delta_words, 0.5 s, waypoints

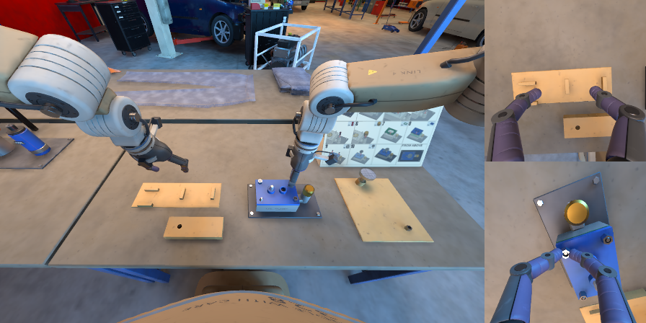R 163 435 309, 0 100 0, -38 0 -93, 8, tips 0 -12 146, 0 12 147. L -215 374 304, 0 95 31, 100 0 -2, 72, tips 0 45 146, 0 -44 147. Base. Head 0 48. Camera 517, 0 75 67, 100 0 0

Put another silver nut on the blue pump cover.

R down 1 cw 67 close 8t500511495i500484493 L right 1 tipaway 0 close 1t500499500i500501500 B500501500 E504499
